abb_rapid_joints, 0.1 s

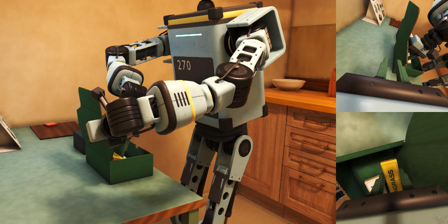R joints 89 -7 -108 73 62 -70 0, 471 99 873, 34 0 -94, 94 -1 34, 38. L joints 72 35 -61 45 131 -85 -90, 566 231 977, -6 -90 -43, -100 2 10, 22. Torso joints 505. Base. Camera 849 1014 1205, -53 -83 -19, -84 54 2
T_ROB_R: MoveAbsJ [88.9,-6.7,-107.9,73.1,62.1,-69.6,0.2], vmax, fine, tool0;
T_ROB_R: g_MoveTo 38.3;
T_ROB_L: MoveAbsJ [72.2,35.2,-61.1,45.3,130.6,-84.5,-90.4], vmax, fine, tool0;
T_ROB_L: g_MoveTo 22.3;
Set_torso [505.1];
Set_base [0.0,0.0,0.0];

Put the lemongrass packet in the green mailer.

T_ROB_R: MoveAbsJ [86.8,-7.9,-110.6,69.9,61.2,-66.5,0.4], vmax, fine, tool0;
T_ROB_R: g_MoveTo 32.5;
Set_base [0.0,0.1,0.0];
